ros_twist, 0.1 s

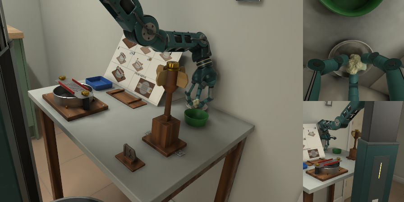R 569 102 27, -5 11 -99, -47 88 12, 28, tips 0 -20 153, 21 12 153, -20 11 153. Base. Camera 93 -631 411, 32 85 -42, 95 -32 7

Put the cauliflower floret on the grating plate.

twist: {linear: {x: 0.000, y: 0.000, z: 0.000}, angular: {x: 0.00, y: 0.00, z: 0.00}}
gripper: {position: 0.012}
thumb: {thumb_x: 0.000, thumb_y: 0.000, thumb_z: 0.000}
index: {index_x: 0.000, index_y: 0.000, index_z: 0.000}
middle: {middle_x: 0.000, middle_y: 0.000, middle_z: 0.000}
cmd_vel: {linear: {x: 0.000, y: 0.000}, angular: {z: 0.00}}
